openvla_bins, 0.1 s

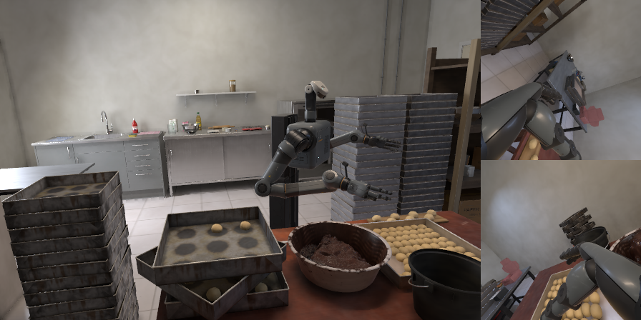R 620 141 1275, 97 26 5, 1 17 -99, 96, tips 17 -13 122, 29 106 123, 6 107 125, -13 40 67. L 920 -108 1750, 43 17 -88, -85 -23 -46, 96, tips 17 13 122, 29 -106 123, 6 -107 125, -18 -107 121. Base. Camera 722, -4 -97 -23

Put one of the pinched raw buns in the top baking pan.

131 133 141 128 124 131 223 128 132 128 128 124 128 128 123 128 128 128 128 128 128 128 128 128 128 255 128 128 128 128 128 128 128 128 128 128 128 128 128 128 128
